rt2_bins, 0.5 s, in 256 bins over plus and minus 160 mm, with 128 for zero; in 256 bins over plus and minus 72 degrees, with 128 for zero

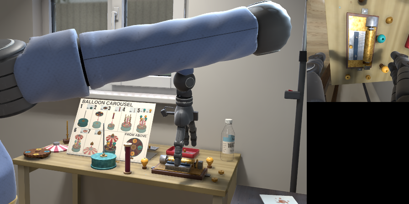R 764 -367 96, 15 2 -99, 98 10 15, 152, tips 0 -91 177, 15 90 178, -15 90 178. Camera -418 -803 446, 89 43 -14, 43 -90 2

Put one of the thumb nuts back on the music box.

0 127 115 130 127 129 163 46 128 142 128 128 111 128 128 111 128
